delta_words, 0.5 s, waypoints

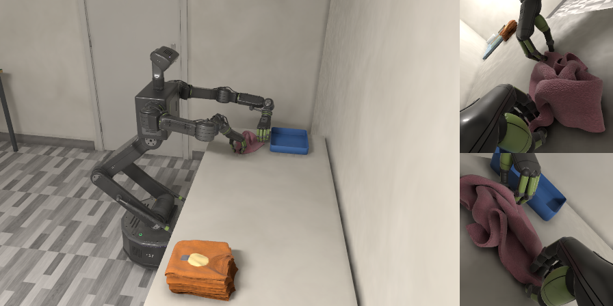R 85 1031 1968, 8 100 0, 99 -8 7, 18, tips 15 31 124, 21 64 125, 4 65 125, -12 63 122, -28 65 110. L 226 1031 2116, 0 99 -16, 30 15 94, 15, tips 16 -34 123, 21 -64 125, 4 -64 125, -12 -62 122, -27 -64 109. Base. Camera 1827, 2 47 88, 100 -4 0

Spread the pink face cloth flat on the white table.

R right 3 down 3 tipaway 0 close 18t502520493i500490497m500494498r500496500l500496500 L left 1 down 4 near 3 tipaway 0 close 15t501485496i500509498m500506499r500503500l499503500 B500500500
